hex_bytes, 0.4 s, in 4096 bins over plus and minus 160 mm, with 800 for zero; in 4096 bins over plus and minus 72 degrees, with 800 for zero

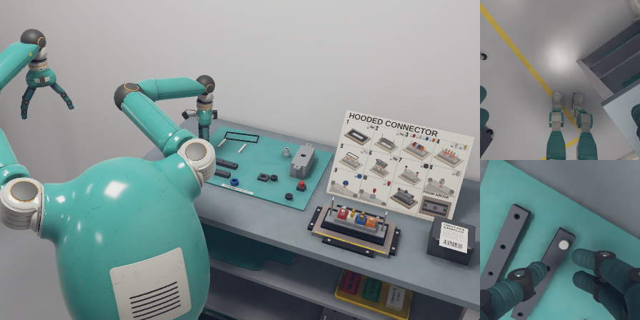R -99 945 1557, 0 100 0, -14 0 99, 22, tips 0 -21 145, 12 19 146, -12 19 147. L -613 758 1429, 0 100 0, 89 0 46, 126, tips 0 75 145, 12 -74 147, -12 -74 147. Base. Camera 1031, 2 55 84, 100 -4 0

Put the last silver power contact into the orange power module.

82F83883B8097F97F5D2E800800800800800800800800800800800800800800800000800800800800800800800800800800800800
